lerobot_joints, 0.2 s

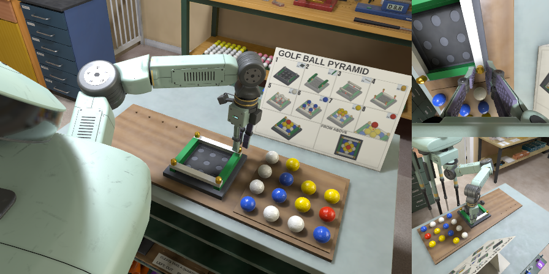R joints -19 113 86 92 66 93 -138, 677 -261 84, 0 0 -100, 90 -44 0, 22. Torso joints 593. Base. Camera -50 -296 703, 75 14 -64, 22 -98 4
{"j1.pos": -19.2, "j2.pos": 113.5, "j3.pos": 85.9, "j4.pos": 92.0, "j5.pos": 66.4, "j6.pos": 93.1, "j7.pos": -138.4, "grip.pos": 18, "t1.pos": 592.9, "forward.pos": 0.0, "left.pos": 0.0, "turn_left.pos": 0.0}

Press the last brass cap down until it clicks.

{"j1.pos": -18.5, "j2.pos": 113.8, "j3.pos": 85.9, "j4.pos": 90.4, "j5.pos": 66.2, "j6.pos": 93.8, "j7.pos": -137.6, "grip.pos": 18, "t1.pos": 592.9, "forward.pos": 0.0, "left.pos": 0.0, "turn_left.pos": 0.0}
